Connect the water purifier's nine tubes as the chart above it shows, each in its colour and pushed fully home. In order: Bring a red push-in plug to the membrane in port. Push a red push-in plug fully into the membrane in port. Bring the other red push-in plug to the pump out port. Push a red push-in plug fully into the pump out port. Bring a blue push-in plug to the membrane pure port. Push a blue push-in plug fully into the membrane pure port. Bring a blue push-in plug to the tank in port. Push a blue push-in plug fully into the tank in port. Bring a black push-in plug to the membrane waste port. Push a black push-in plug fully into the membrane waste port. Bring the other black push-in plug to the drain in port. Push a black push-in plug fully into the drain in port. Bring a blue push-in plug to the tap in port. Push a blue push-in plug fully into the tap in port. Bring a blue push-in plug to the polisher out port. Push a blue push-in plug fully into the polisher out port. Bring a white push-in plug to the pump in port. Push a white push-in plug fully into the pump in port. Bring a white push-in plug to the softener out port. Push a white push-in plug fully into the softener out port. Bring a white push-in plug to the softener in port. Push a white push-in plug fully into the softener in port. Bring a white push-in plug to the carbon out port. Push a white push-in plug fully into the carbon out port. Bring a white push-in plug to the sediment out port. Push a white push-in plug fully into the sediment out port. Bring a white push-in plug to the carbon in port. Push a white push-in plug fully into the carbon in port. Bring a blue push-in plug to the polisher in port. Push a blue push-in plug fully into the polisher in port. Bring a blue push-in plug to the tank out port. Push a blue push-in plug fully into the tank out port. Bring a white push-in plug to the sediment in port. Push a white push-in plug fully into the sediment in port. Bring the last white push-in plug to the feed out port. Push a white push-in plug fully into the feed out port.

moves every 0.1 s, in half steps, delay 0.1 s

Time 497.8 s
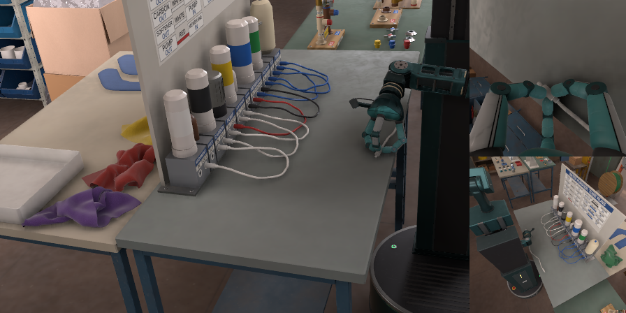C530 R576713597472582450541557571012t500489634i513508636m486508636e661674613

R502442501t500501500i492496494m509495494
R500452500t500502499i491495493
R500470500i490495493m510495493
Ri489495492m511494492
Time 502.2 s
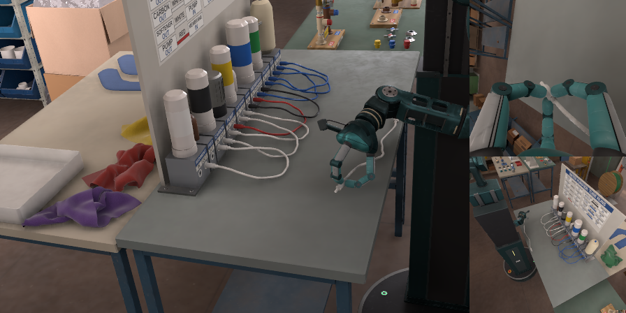C530 R543701543455577455550563559011t500489636i512507636m487508635e639674555

R412500538497550521500i485497488m515496488
R412498538498550522500t500501499i484497488m515496488
R412496538500550523500i484497488m516496488
R416496536502548520500i483496488m517495488
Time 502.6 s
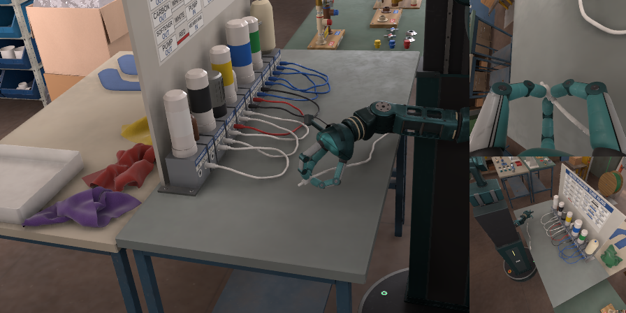C530 R521701552429566475558574534011t500488637i512507635m487508635e637675560

R428496531506542513500t500503498i482495486m519494485
R436496525509536508500t500504497i481495485m519493484
R441492521509532508500i481494485m520493484
R453492516508526502500i481494485m519493485
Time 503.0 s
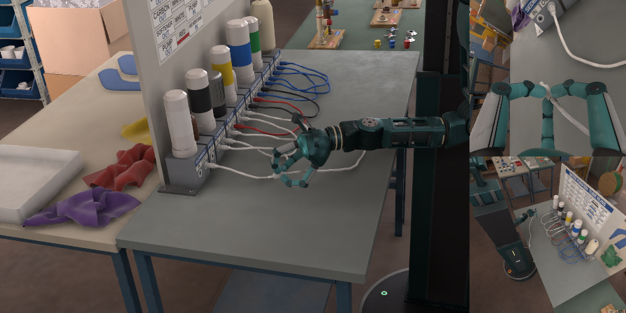C530 R505700560419559501558579519011t500488636i512507635m487508635e628677564

R464498514508520498500t500504498i480494483m520493483e459502499
R468498511508518495500i480494483m521492482
R468502511509518493500t500504498i480494483m521492482
R466496510510518494500i480494484m520493484
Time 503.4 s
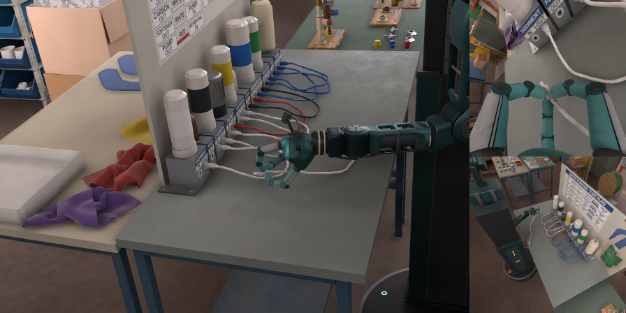C530 R496700563420558517560579514010t500489635i512507635m487508635e619678564

R455500517515526490500i480494484m520493484
R435500524521534484500i480494484m520493484
R420512529526532480500i480494484m520493483
R416528532526526480500t500504499i480494484m520493483
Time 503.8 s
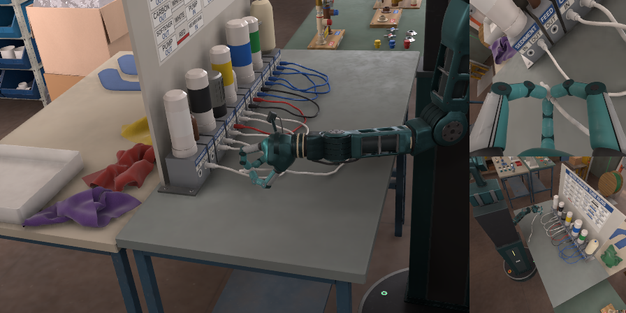C530 R487700568430560538568573510010t500489635i512507635m487508635e603676561

R427530529518518485500i480494484m520493484
R443524522510508492500i480495485m520493484
R468514514i481495484m519494484
R490506506t500503499i481495485m519494485
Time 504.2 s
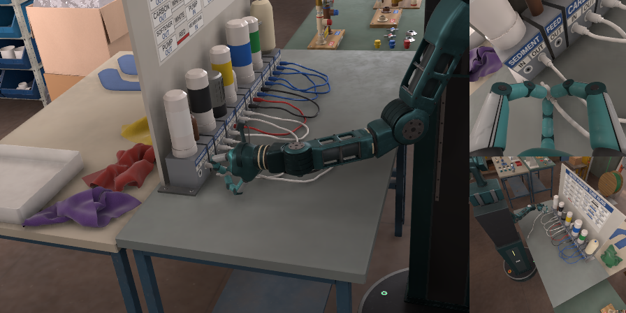C530 R471705574443561555577563510010t500489635i512507635m487508635e582669556

Ri481495485m519494485
Rt500502499i481496486m519494486
Ri481496486m518495486
Ri482496486m518495486
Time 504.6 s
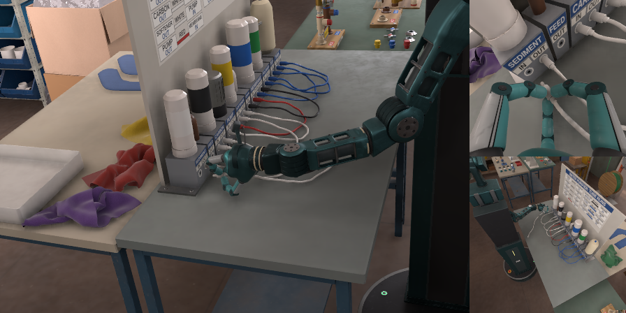C530 R470706575443561555577563510010t500489635i512507635m487508635e580669557

Ri482496486m519494485
Ri481496485m519494484
Ri481496485m519494484
Ri481496485m519494485
R493498503501500505500i481496485m519494485
R486498503503496511500i481496485m519494485
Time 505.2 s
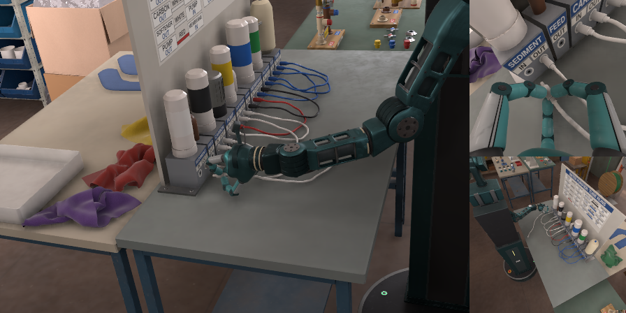C530 R470706575443561555577563510010t500489635i512507635m487508635e580669557

R481500505505494515500i481496485m519494484
R477500507508494518500i481496485m519494484
R474500508508494518500i481496485m519494485
R476500505505494515500i481496485m519494485
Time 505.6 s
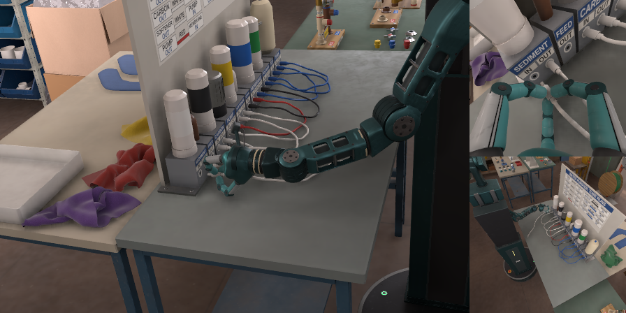C530 R467706576437554555571569514010t500489635i512507635m487508635e578667557

R485498502501494510500i481496485m519494485
R493498500i481496485m519494485
Ri481496485m519494484
Ri481496485m519494484
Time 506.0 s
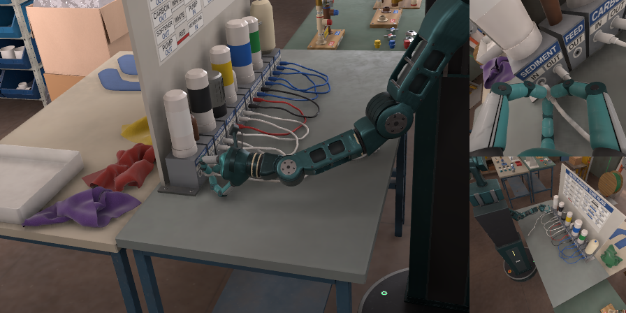C530 R462705577430546554564575519010t500489635i512507635m487508635e574666557

R497500501i481496485m519494485
R495500501i481496485m519494485
R493500503i481496485m519494485
R495500504i481496485m520494484
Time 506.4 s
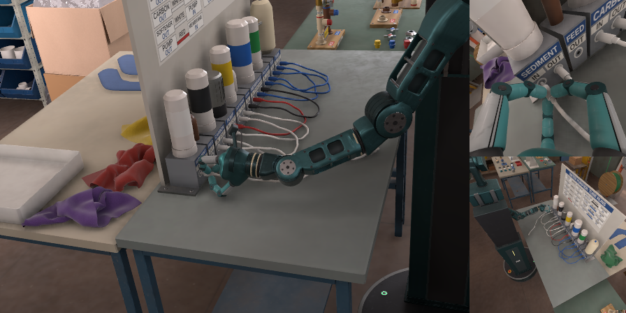C530 R462705577429546554563575519010t500489635i512507635m487508635e573665557

Ri480496485m520494485
Ri480496484m520494484
Ri480496484m520494484
Ri480496485m520494485
R497500501i480496485m520494485
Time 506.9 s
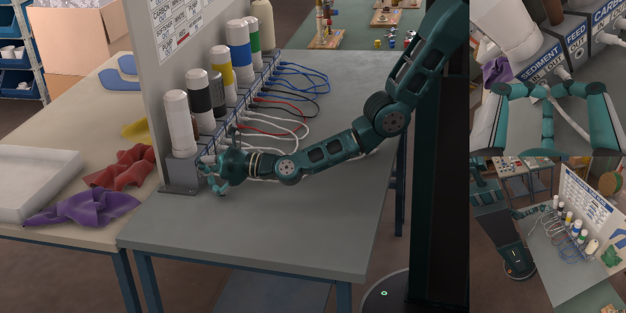C530 R461705577430546554564575519010t500489635i512507635m487508635e573665558

R492500502502502501500i480496485m520494485
R488500505502504504500i480496485m520494485
R488500505i480496484m520494484
Ri480496484m520494484
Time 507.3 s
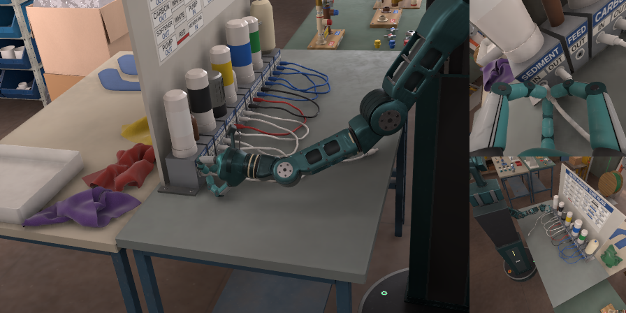C530 R460705577430545555563576519010t500489635i512507635m487508635e570663557

Rt500510492i483490487m518490487
Rt500511492i482490486
Rm518489486
Rt500506496i485492489m515491489
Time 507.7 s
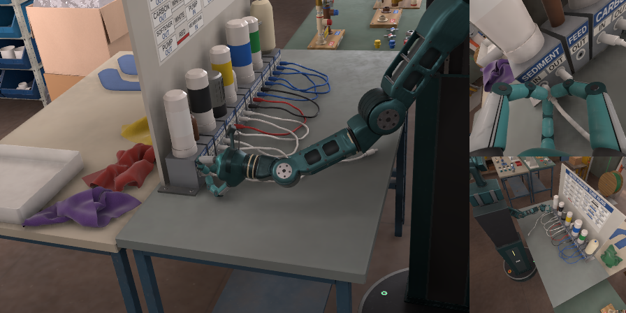C530 R460705577430545555563576518009t500491633i512507636m487508635e569662557

R497500501t500497501i495497496m506497496
Rt500490504i503502500m498501500
R497500501t500488504i505503501m496503501
Ri506503501m495503501
Rt500496501i505503501m495503501
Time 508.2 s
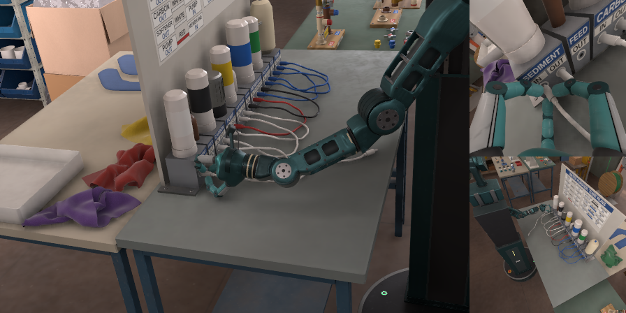C530 R460705578430545555563576518018t500483635i515509636m485509636e569662557

Rm498501501
R500500500t500497502i503502501
R503500499500498500500m501499500
R508500498500494500500t500497502
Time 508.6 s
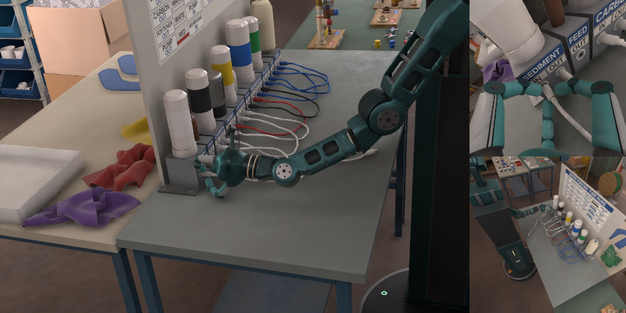C530 R460705577429544555562576519025t500481636i519511636m482511637e569663557

R514502497500492500500i500500501
R516502496502492501500t500500499i499499500
R512500495t500501499
R505500499500498500500
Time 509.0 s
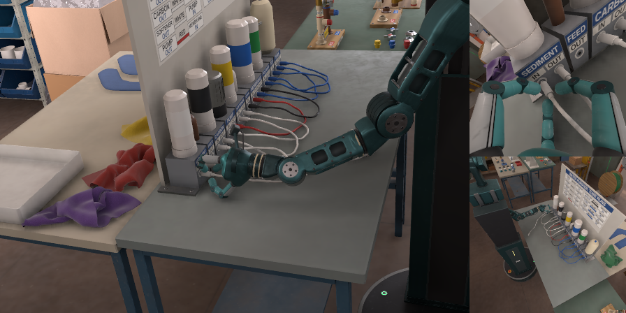C530 R462705577427544552561576522026t500478637i519511637m482510637e575666558

Rt500501500i499499500
hold
Rt500501500i498499500m502499500
Rt500505500i495497500m505497500
hold
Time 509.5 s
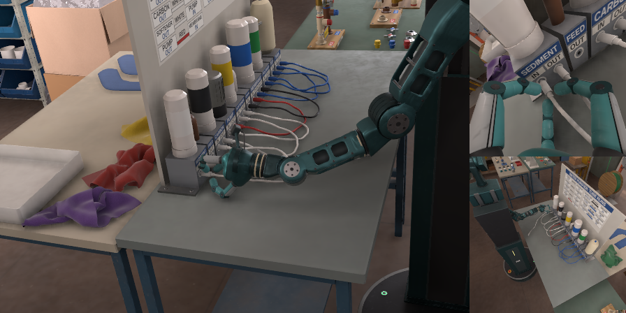C530 R463705576426544551561576522024t500480636i518510637m483510637e576667558

Rt500504500i495497500m505497500
Rt500504500i495497500m505497500
Rt500504500i495497500
Rt500504500m501500499
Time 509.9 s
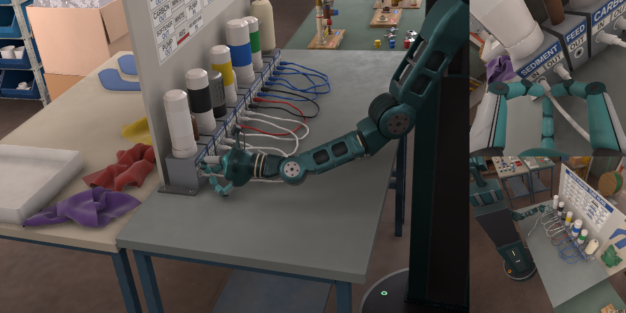C530 R463705576426544551561576522012t500485637i512507637m488507637e576667558

Rt500501499i496498497m503498497
Rt500505496i490494492m510494493
Rt500509493i485491487m516491488
Rt500511492i481489484m519489485
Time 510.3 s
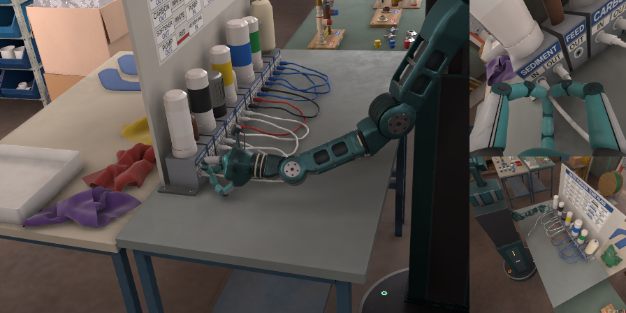C530 R463705576426544551561576522008t500489635i511506638m489507637e576667558

Ri481489483m519489484
Ri481489483m518490485
Rt500505497i483490486m516491487
Rt500504498i485492488m514492489
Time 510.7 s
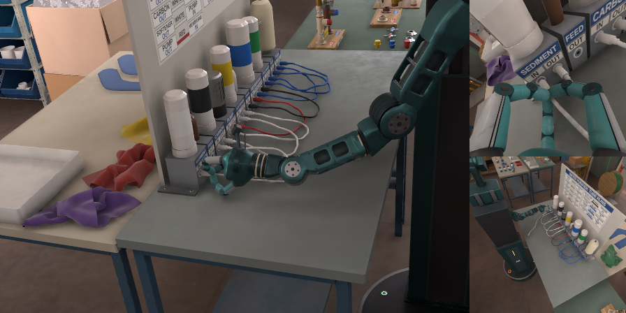C530 R463705576426544551561576522003t500494632i510506637m490506636e576667558

Rt500503499i487492489m513492490
Rt500502500i488493491m512493492
R492500502t500501500m511494492
R488500505i489494492m511494493
R483500506t500500501i490494493m510494494
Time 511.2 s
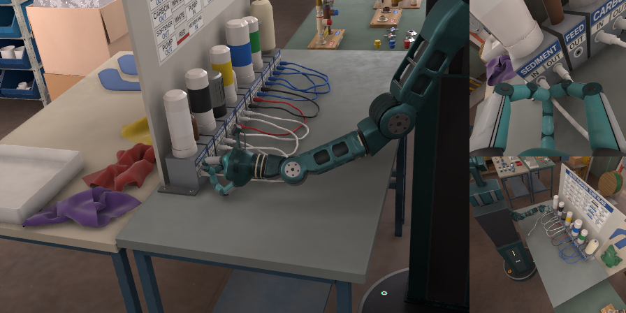C530 R463705576426544551561576523003t500494632i510506637m490506637e576667558

R479500508
R476498509i491495494m509495494
R473500510t500498502i493496496m506496496
hold
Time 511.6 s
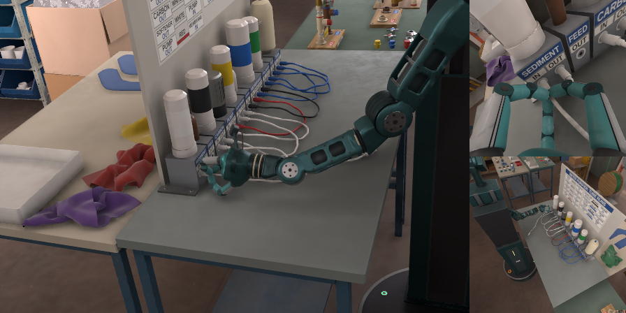C530 R462705577426544552561576523004t500493633i511506636m490506636e573665558

hold
hold
R501492503i494496498m506497498
R520484498501502498500t500495502i498499499m502499499
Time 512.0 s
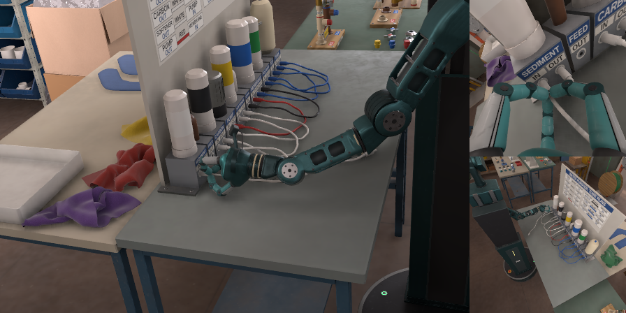C530 R461705577426544551561576523004t500492633i511506636m490506636e572665558

R540468496509498496500t500491502i503502499m496502499
R552446498517490494500t500490502i507504499m494503498
R544430517534480490500m495503498
R521434536549474485500m497502500
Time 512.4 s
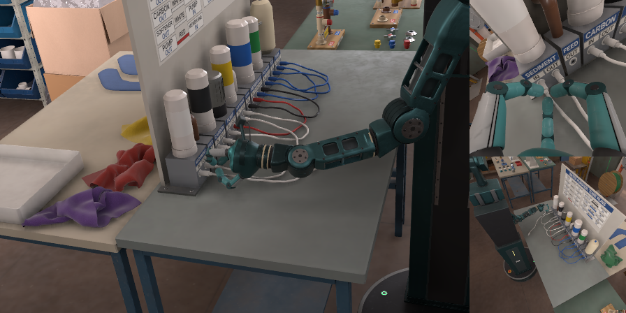C530 R469697577426542552563571532016t500483636i513508636m486508636e585671559

R502458540547476484500
R495480527532484489500
R497494510515494495500
hold
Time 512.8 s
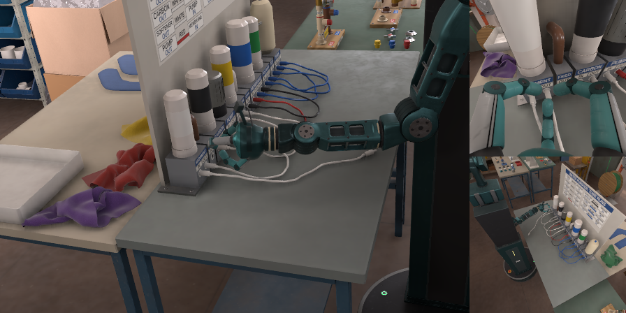C530 R469690584422535552562552559022t500481637i516510636m483510636e592674564

R504496498
hold
hold
hold
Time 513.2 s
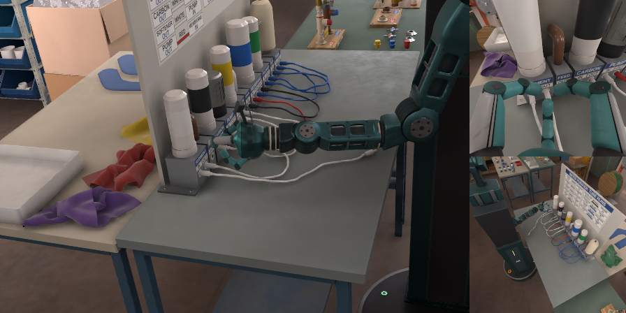C530 R470689583422534552562552559022t500481637i517510636m483510636e592674564

hold
R507498511510494494500
R513496524524486487500
R520498540537478480500
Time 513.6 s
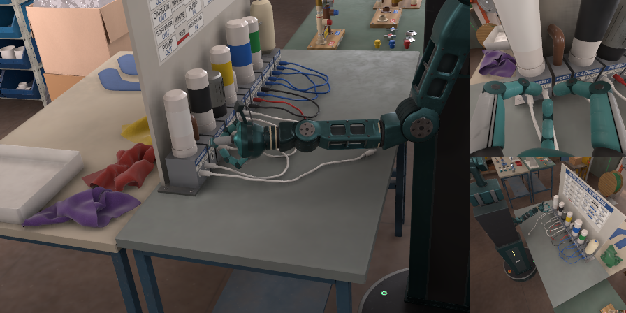C530 R470689585421534552562547563022t500481637i517510636m483510636e592674564

R527500549546472474500
R531502553550470471500
R533504554551470470500
R532506552552470468500
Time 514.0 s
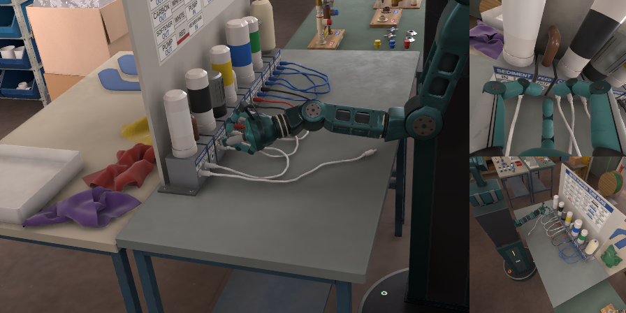C530 R476689595418532547552510585022t500481637i517510636m483510636e597675568

R532506552552470468500
R532506552552470468500
R535504551550470467500
R538504550550470467500
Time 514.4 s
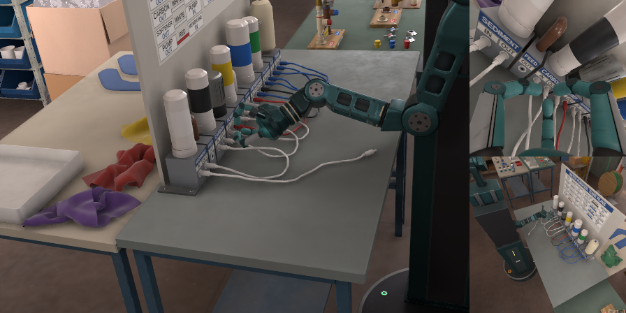C530 R483690606415535541529466589022t500481637i517510636m483510636e597675572

R538504550550468467500
R538504553547468468500
R542504555547468468500
R544502554548470466500
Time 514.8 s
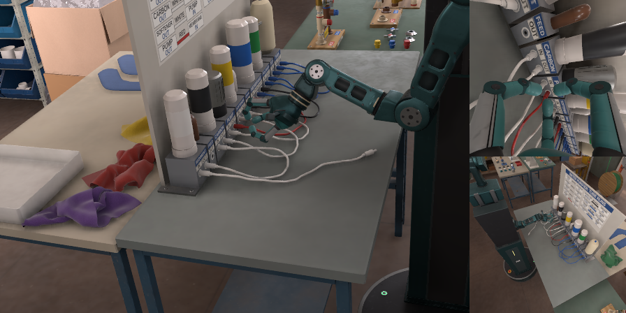C530 R492691617415541534497433574022t500481637i517510636m483510636e595673577

R546502555548468466500
R548504556548468466500
R551506556548468466500
R553508552547468465500
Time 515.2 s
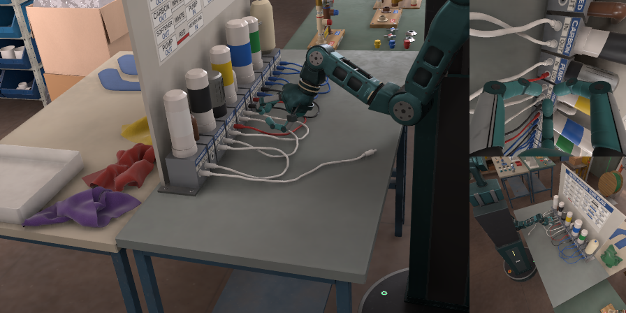C530 R502692629419550530464416541022t500481637i517510636m483510636e593672582

R555510549544466461500
R558512544542466457500
R560514540540466456500
R564516538535468453500
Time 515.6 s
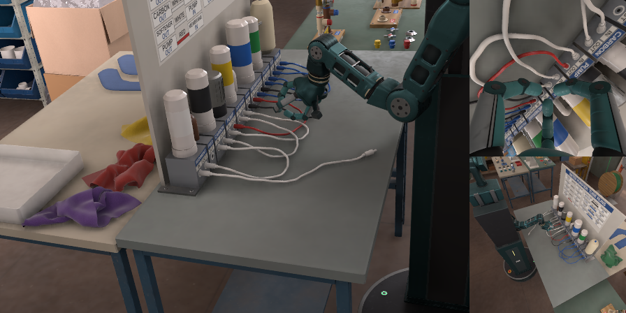C530 R513695638426561528438422507022t500481637i517510636m483510636e592671584

R568516534532470449500
R571514529529470447500
R574514521525472443500
R577512515521474441500
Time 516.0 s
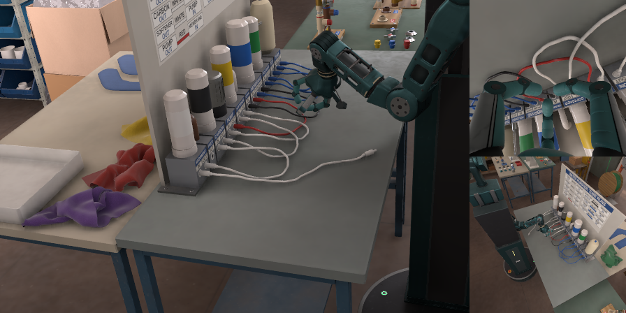C530 R531699646448580529415455471022t500481637i517510636m483510636e592671585

R577510511518474439500
R581506504513478438500
R583504498510480436500
R582502491508482435500
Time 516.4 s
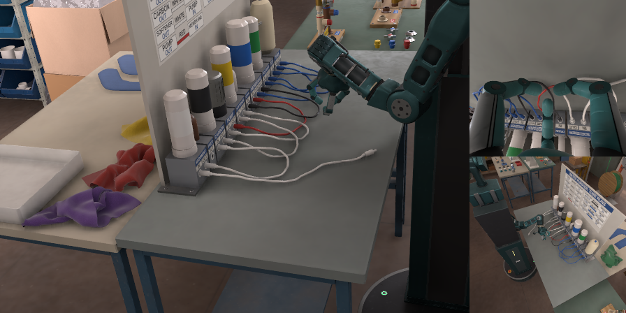C530 R549701648482593532412499453022t500481637i517510636m483510636e592671584

R583502486508484432500
R583502482507486434500
R577504481505488438500
R563502484505490449500
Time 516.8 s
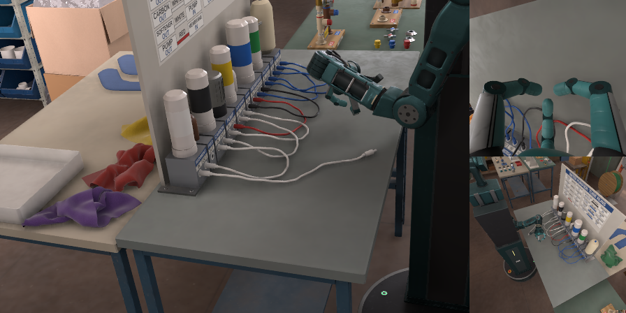C530 R568701645523590537427541445022t500481637i517510636m483510636e595673579

R545502487504494463500
R523502493502498480500
hold
hold
